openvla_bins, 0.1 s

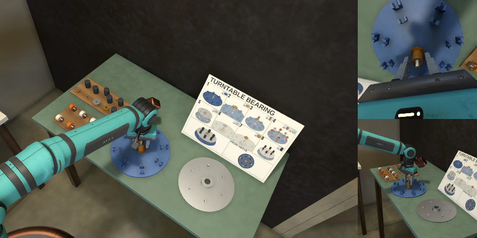R -157 106 1134, -14 58 80, -99 -8 -11, 39. Camera 1847, 14 -58 -81

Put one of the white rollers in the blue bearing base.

129 121 119 128 128 126 91
